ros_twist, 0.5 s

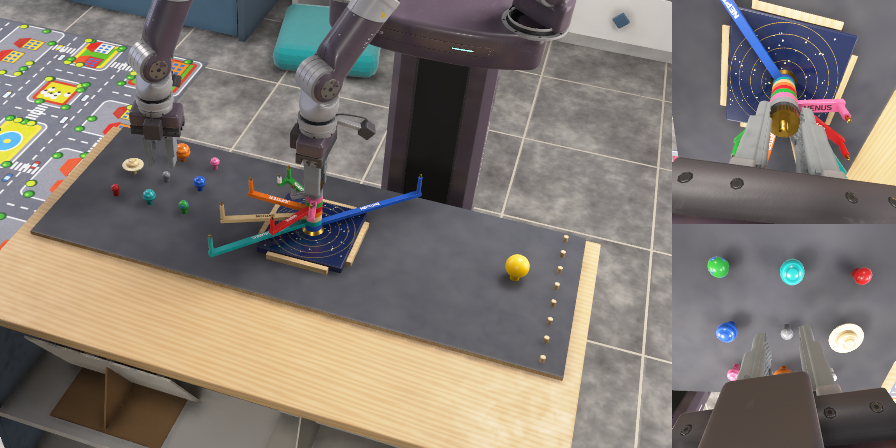R 422 -453 82, 0 1 -100, 25 -97 -1, 31. L 447 -121 140, 0 0 -100, 100 3 0, 27. Base. Camera 1635 268 1156, -72 -21 -67, -32 95 5

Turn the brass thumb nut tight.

right_twist: {linear: {x: 0.000, y: 0.000, z: 0.000}, angular: {x: 0.00, y: 0.00, z: 0.00}}
right_gripper: {position: 0.031}
left_twist: {linear: {x: 0.001, y: -0.001, z: -0.001}, angular: {x: 0.02, y: -0.01, z: -2.10}}
left_gripper: {position: 0.000}
cmd_vel: {linear: {x: 0.000, y: 0.000}, angular: {z: 0.000}}
